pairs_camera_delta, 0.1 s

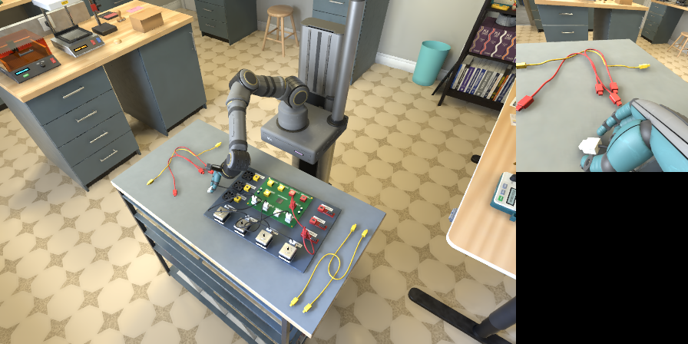R -170 55 1157, -45 80 41, -12 -51 85, 20, tips 13 17 104, 13 62 105, 5 36 63. Base. Camera 1758, -5 -68 -73

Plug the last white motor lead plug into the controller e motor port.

position x=+0 y=+2 z=+3 rotation rx=-0.1 ry=-0.1 rz=+0.0 thumb thumb_x=+0 thumb_y=+0 thumb_z=+0 index index_x=+0 index_y=+0 index_z=+0 middle middle_x=+0 middle_y=+0 middle_z=+1 | base forward=+0 left=+0 turn_left=+0.0
